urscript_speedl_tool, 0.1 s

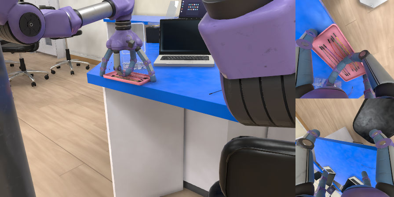R 435 117 654, 39 85 36, -85 18 49, 195, tips 0 -110 179, 109 0 179, 0 109 179, -109 0 179. L -95 306 1040, 0 100 0, -45 0 -89, 0, tips 0 7 163, 117 0 176, 0 -8 162, -116 0 177. Camera 1078, -1 36 93, 100 4 0

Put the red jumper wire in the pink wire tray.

speedl(in_tool([0.000, 0.000, 0.000, 0.00, 0.00, 0.00]), a=5) # right
rq_move(0) # right
set_thumb([0.000, 0.000, 0.000]) # right
set_index([0.000, 0.000, 0.000]) # right
set_middle([0.000, 0.000, 0.000]) # right
set_ring([0.000, 0.000, 0.000]) # right
speedl(in_tool([0.000, 0.000, 0.000, 0.00, 0.00, 0.00]), a=5) # left
rq_move(255) # left
set_thumb([0.000, 0.050, 0.030]) # left
set_index([0.016, 0.001, -0.021]) # left
set_middle([0.000, -0.080, 0.050]) # left
set_ring([0.000, 0.000, 0.000]) # left
